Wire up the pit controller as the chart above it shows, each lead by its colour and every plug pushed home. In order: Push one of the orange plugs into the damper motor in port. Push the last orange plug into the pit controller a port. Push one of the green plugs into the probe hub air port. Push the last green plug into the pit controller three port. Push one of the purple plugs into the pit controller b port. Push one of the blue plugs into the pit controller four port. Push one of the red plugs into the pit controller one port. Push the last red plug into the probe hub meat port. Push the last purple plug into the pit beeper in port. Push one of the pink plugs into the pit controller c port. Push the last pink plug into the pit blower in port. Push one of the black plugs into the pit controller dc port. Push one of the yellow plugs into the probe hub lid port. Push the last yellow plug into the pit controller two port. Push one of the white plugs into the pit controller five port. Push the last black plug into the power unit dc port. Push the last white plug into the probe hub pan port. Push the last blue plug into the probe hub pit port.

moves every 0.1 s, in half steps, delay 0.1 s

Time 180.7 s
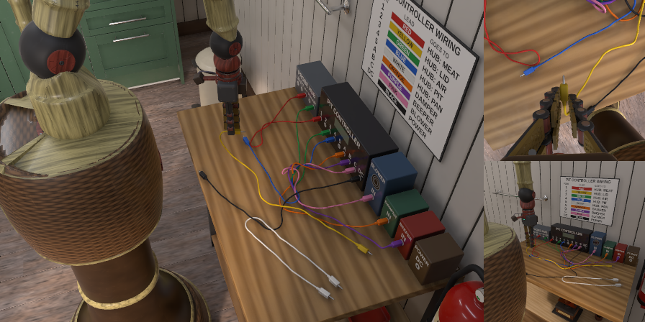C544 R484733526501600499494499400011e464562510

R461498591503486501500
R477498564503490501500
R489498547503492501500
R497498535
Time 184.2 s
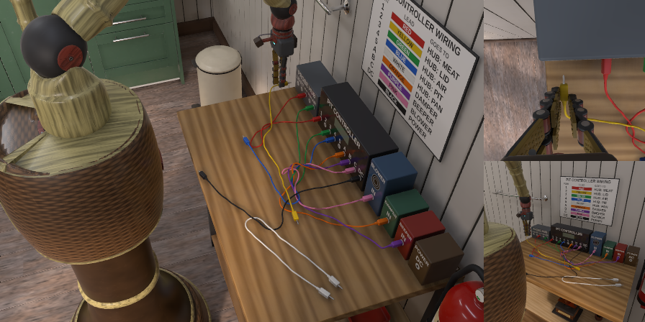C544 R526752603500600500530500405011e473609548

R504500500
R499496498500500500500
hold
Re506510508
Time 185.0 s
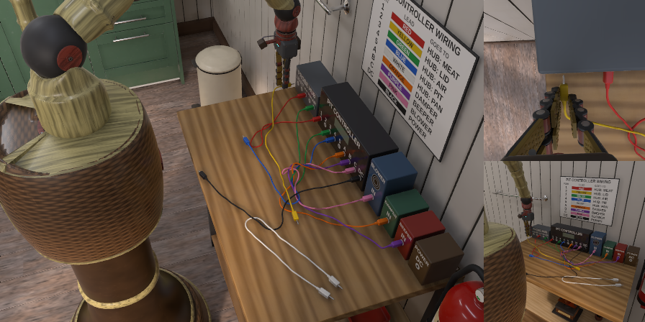C544 R528754604500600500530500405011e474612549

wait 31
R501496497
R504496498
R509496500500498500500
R511496499
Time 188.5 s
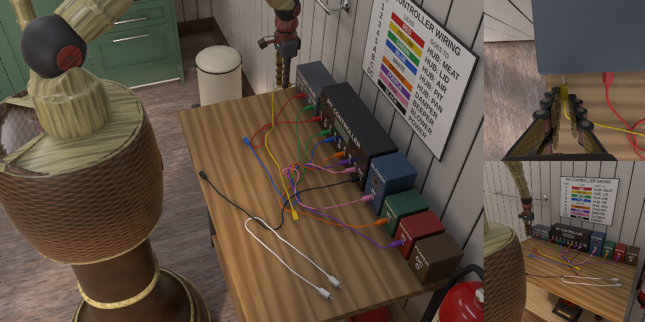C544 R529754604500600500530500405011e475612549

R511496499
R512494501502498499500
R510494502
R510496502
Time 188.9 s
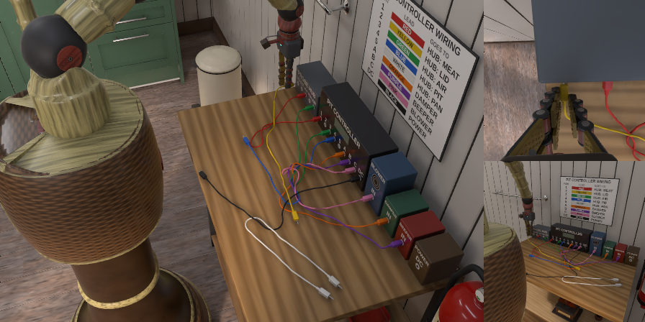C544 R531754604500600500531500405011e475614548

R512496501
R512494503
R514494502
R514494502
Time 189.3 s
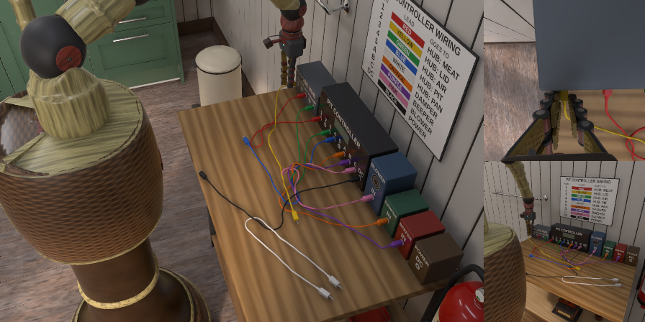C544 R533754605499600500531500405011e476616548

R515494504
R518496505
R520496506
R520494504
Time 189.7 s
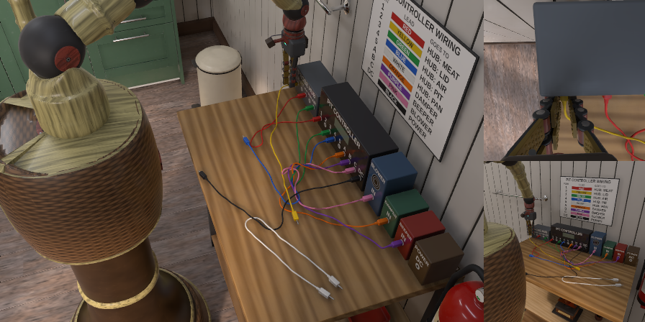C544 R535754605499600500531500405011e477618548

R525494506
R499496498501500497500
hold
hold
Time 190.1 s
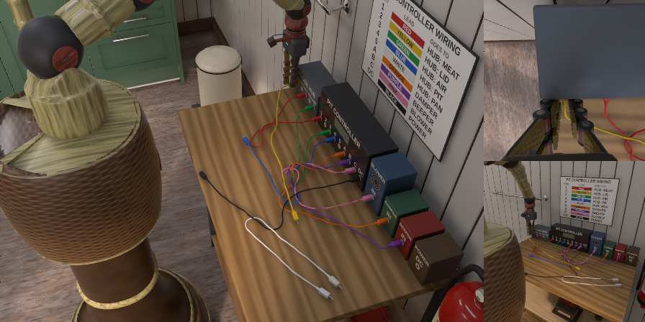C544 R535754605498600499532500405011e478620548

hold
hold
hold
R498494496503502496500
R496494495
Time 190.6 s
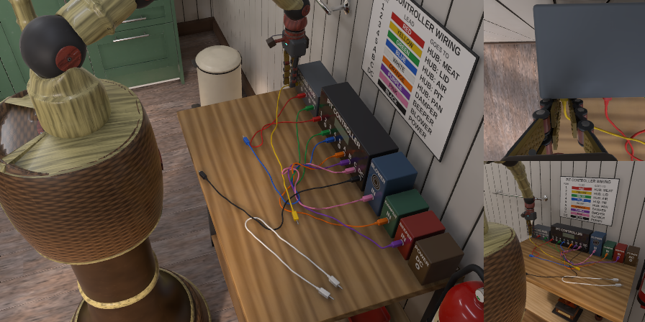C544 R535754605498600499531500405011e477618548

R496494495501500497500
hold
hold
R496492495499500498515
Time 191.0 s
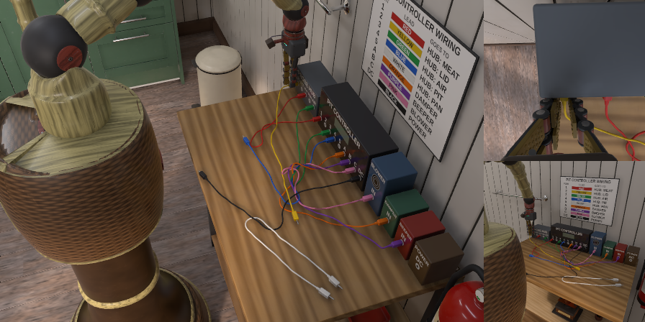C544 R535754605500600500531500405011e477616548

R496492495499500498510
hold
hold
R496496497
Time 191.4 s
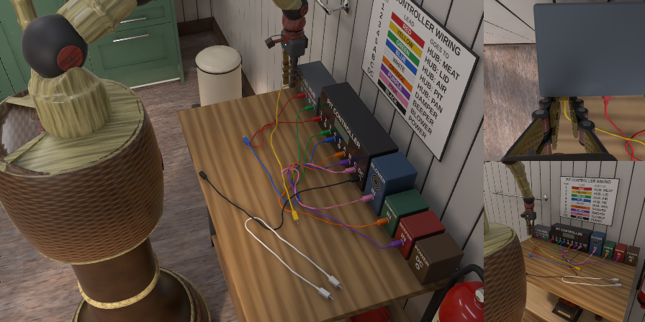C544 R534754605500600500531500405016e476616548

hold
R498494496
R492476493
R484458481500502500506
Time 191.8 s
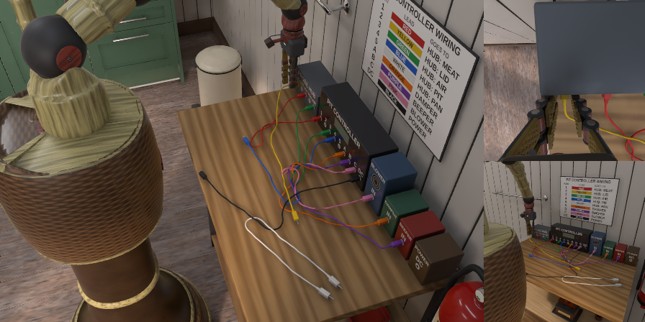C544 R534754605500600500531500405021e476616548

R481446449500504500500
R480452410501508502500
R487468380501520502500
R492486367501530502500
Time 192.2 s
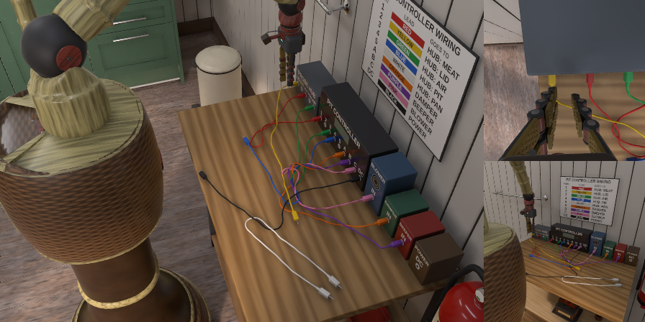C544 R531746596501600500529500404023e475602544

R495496363498540501500
R496498365498546501500
R496496365498554501500
R495496363498558501500
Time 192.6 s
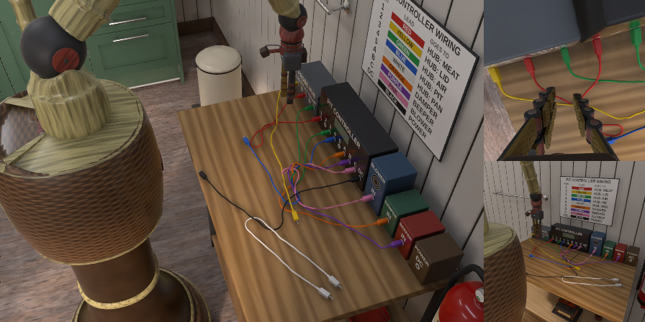C544 R530744570500600501504501400027e479591531

R495496363498562501500
R494498361498564501500
R495498363500566500500
R495496363500566500500
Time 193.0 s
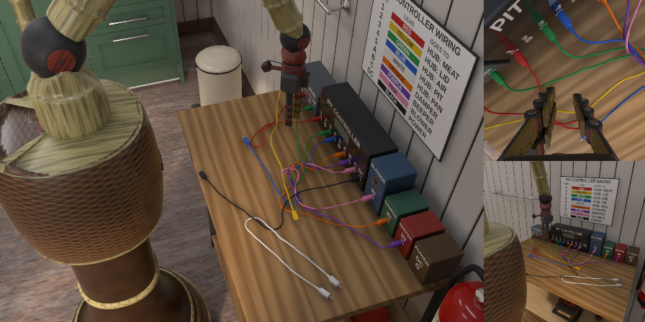C544 R530744542500600501462500407027e483584516

R495496363498564501500
R495498363498564501500
R495498363498562501500
R496498365497558499500
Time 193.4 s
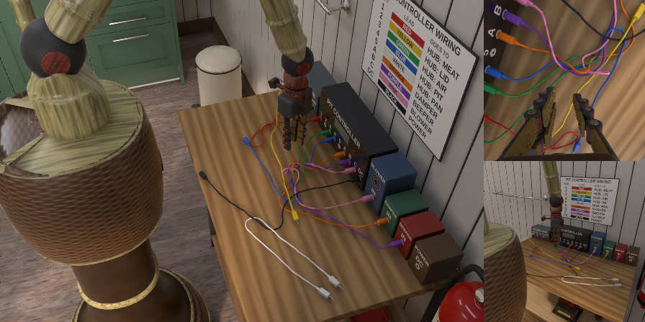C544 R529744515500600501425501433027e486580500

R496498365497554499500
R494500366498548501500
R497506373498540501500
R497518386498532501500
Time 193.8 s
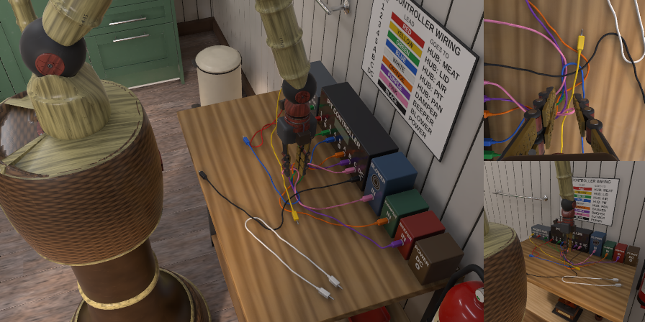C544 R528745488500600501406501466027e488579482

R496534418498522501500
R498546448497512499500
R499544478497504499500
R498532496
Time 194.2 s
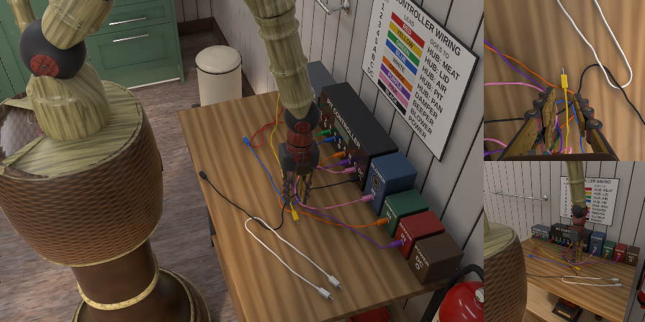C544 R528751470500600501401500483027e491584470

R499514503
hold
hold
hold
